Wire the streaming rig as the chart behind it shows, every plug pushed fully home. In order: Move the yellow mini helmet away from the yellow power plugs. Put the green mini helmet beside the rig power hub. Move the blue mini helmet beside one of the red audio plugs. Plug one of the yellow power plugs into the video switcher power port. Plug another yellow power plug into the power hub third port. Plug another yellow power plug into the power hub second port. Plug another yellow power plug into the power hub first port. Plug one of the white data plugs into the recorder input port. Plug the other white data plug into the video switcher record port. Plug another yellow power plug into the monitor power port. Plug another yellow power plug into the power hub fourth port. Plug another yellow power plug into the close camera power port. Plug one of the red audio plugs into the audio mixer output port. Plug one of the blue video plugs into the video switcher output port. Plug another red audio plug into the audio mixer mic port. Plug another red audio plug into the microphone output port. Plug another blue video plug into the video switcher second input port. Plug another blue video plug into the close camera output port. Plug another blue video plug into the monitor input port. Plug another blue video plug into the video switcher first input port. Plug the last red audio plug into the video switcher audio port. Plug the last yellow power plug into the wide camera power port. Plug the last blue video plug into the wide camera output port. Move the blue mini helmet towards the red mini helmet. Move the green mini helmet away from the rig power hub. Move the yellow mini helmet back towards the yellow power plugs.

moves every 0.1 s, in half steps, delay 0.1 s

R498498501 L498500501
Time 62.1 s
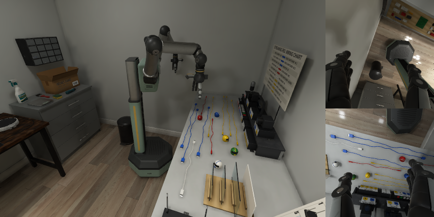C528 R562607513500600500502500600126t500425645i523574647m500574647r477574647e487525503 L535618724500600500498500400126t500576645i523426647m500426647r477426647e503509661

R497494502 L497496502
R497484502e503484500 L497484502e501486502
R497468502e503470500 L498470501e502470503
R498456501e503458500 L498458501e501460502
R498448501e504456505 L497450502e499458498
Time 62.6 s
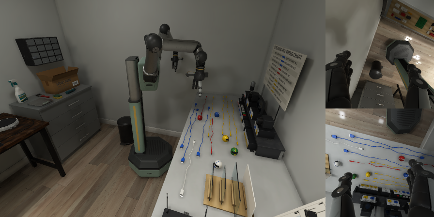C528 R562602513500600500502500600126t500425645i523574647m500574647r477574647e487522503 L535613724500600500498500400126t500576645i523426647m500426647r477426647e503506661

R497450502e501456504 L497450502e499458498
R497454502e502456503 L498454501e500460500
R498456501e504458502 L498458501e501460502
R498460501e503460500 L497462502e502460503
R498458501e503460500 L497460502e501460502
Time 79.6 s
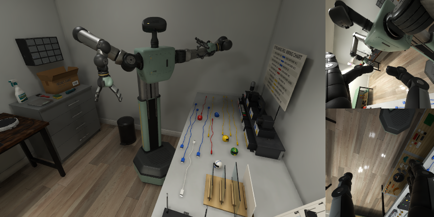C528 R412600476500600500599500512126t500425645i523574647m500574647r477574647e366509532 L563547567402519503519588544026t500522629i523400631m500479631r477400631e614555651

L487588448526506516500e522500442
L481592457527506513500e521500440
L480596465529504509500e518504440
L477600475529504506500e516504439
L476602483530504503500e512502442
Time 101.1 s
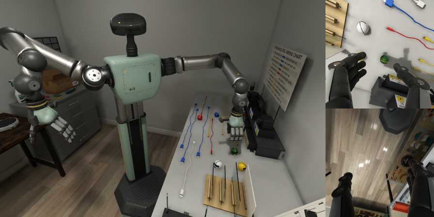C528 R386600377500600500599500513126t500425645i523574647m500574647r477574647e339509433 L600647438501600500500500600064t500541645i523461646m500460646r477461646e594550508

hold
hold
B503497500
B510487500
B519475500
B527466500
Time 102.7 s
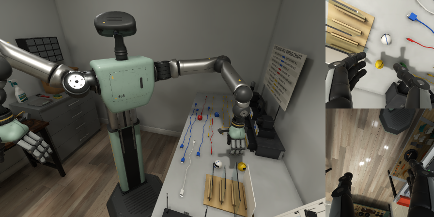C528 R376599351500600500599500513126t500425645i523574647m500574647r477574647e329509406 L591647412500600499500501600064t500541645i523461646m500460646r477461646e584550481

hold
hold
hold
hold
L508516519500490500500
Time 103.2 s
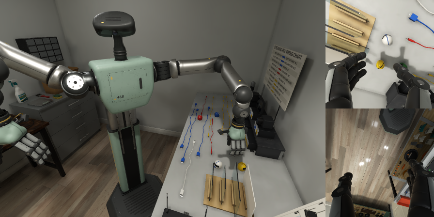C528 R376600350500600500599500513126t500425645i523574647m500574647r477574647e329509406 L590647411501600499500501600064t500541645i523461646m500460646r477461646e584550481

L518530539500480500500
L529536558500472500500
L539534568500468500500
L543532577498468501500
L547528582498470501500
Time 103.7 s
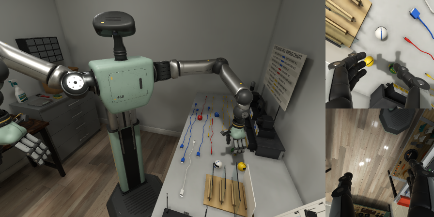C528 R376600350500600500599500513126t500425645i523574647m500574647r477574647e329509406 L598655424500600500478500597064t500541645i523461646m500460646r477461646e585554490

L550524583500470500500
L549522578502474499500
L545520569502484499500e493504535
L536520558500492500500
L523526535
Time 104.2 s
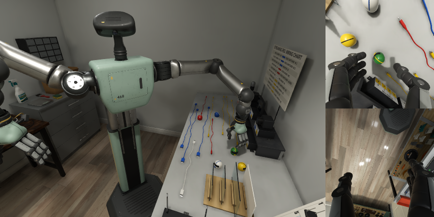C528 R376600350500600500599500513126t500425645i523574647m500574647r477574647e329509406 L611662444500600500457500590064t500541645i523461646m500460646r477461646e583558504

L509532516
L502520503
L498506501
hold
hold
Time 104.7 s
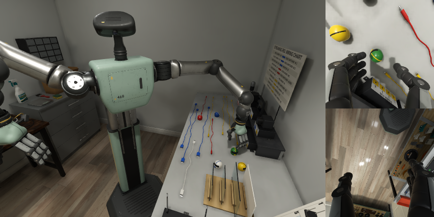C528 R376600350500600500599500513126t500425645i523574647m500574647r477574647e329509405 L614668447500600500456500590064t500541645i523461646m500460646r477461646e583560505

hold
hold
hold
L499498498
hold
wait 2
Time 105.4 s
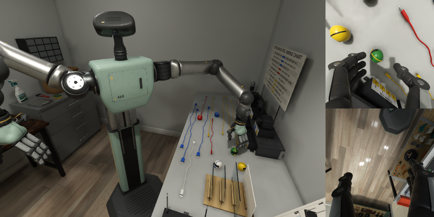C528 R376600350500600500599500513126t500425645i523574647m500574647r477574647e329509405 L614668447500600500456500590064t500541645i523461646m500460646r477461646e583560505

L505520496
L510544493
L510554493502500499500
L509554496
L504544499
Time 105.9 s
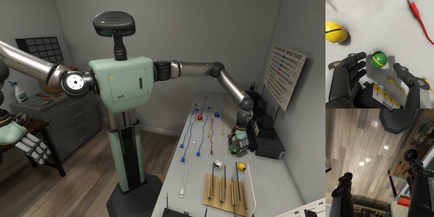C528 R376600350500600500599500513126t500425645i523574647m500574647r477574647e329509405 L616678445500600500456500590064t500541645i523461646m500460646r477461646e584562499

L498530501
L497514502
L498504501
hold
L498498501
Lt500498500i500502500m500502500r500502500
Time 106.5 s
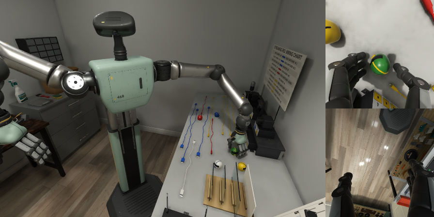C528 R376600350500600500599500513126t500425645i523574647m500574647r477574647e329509406 L616684445500600500456500590064t500541645i523461646m500460646r477461646e584566496

Lt500495500i500505500m500505500r500505500
Lt500491500i500509500m500509500r500509500
Lt500489500i500511500m500511500r500511500
Lt500488500i500512500m500512500r500512500
Lt500488500i500512500m500512500r500511500
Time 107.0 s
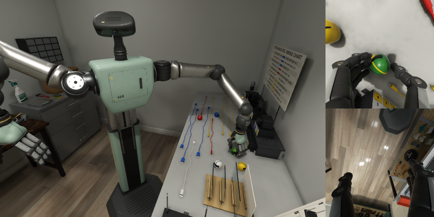C528 R376600350500600500599500513126t500425645i523574647m500574647r477574647e329509406 L616684445500600500456500590047t500533645i523470646m500469647r477470646e584566496

Lt500488500i500512500m500512500r500511500
Lt500499499i500499500m500502499r500499500
Lt500495498i500498499m500505498r500499499
Lt500490496i500500499m500508497r500500499
L498498501t500488497i500503499
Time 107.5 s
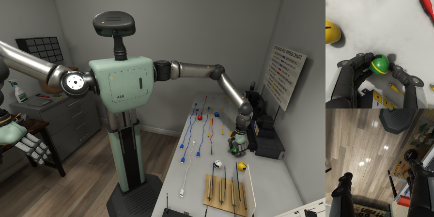C528 R376600350500600500599500513126t500425645i523574647m500574647r477574647e329509406 L616684445500600500456500590039t500528645i523477646m500471647r477477646e584566496

L498488501t500488497i500505499m500511498r500504499
L498476501m500513497
L497462500i500504499m500515497r500503499e500482510
L497452500t500490497r500502500e499478513
L498466501e499484508
